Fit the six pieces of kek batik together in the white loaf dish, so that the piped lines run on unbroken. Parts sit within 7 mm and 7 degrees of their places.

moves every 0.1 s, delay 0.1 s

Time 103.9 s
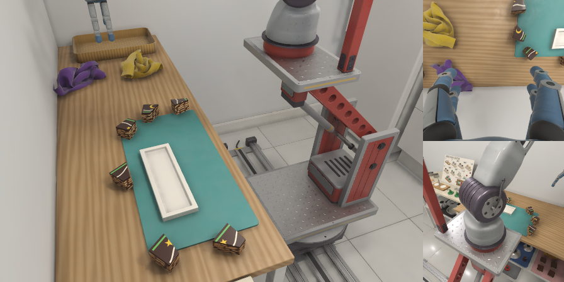C538 R415591506500600500535500406126t518426647i518574647m482574647r482426647e492474504

hold
B500505500
B500518500
B500534500
B500546500
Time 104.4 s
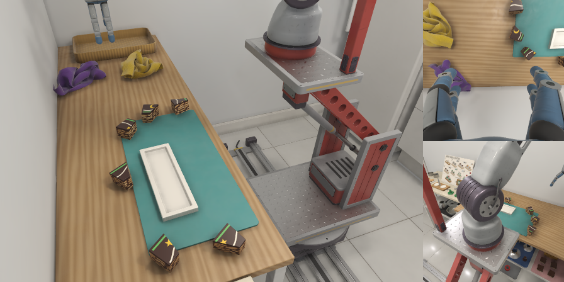C538 R416591502500600500534500406126t518426647i518574647m482574647r482426647e493474502

B500549500
B500544499
B500531499
B500513500
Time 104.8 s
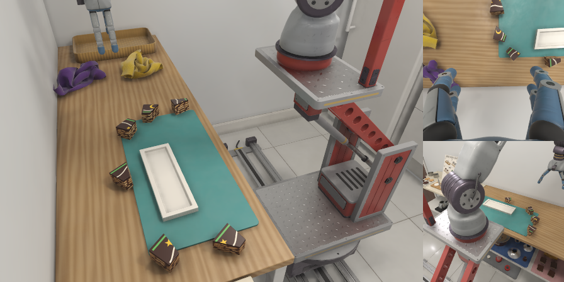C538 R423591483500600500534500406126t518426647i518574647m482574647r482426647e501474481

hold
hold
hold
hold
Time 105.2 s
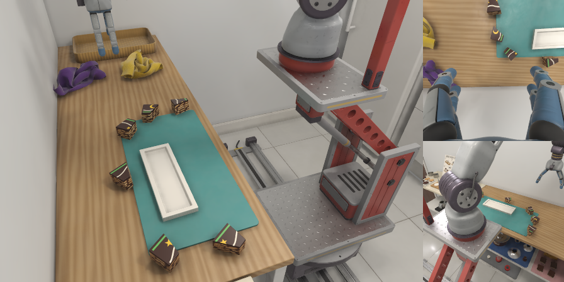C538 R423591483500600500534500406126t518426647i518574647m482574647r482426647e501474480

hold
R505508501500501500500t500502500i500499500m500499500r500501500
R510519501500503500500t500505500i500495500m500495500r500505500
R517533502500506500500t500508500i500492500m500492500r500508500
R523543503500507500500t500510500i500490500m500490500r500510500
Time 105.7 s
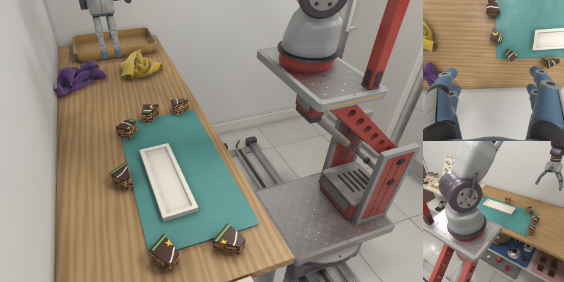C538 R425595483500600500533500405126t518429647i518572647m482572647r482428647e500474481

R527550504500508500500t500510500i500490500m500490500r500510500
R529553504500509500500t500507500i500490500m500490500r500510500
R529555504500510500500t500505500i500489500m500489500r500511500
R529554504500509500500t500505500i500489500m500489500r500511500
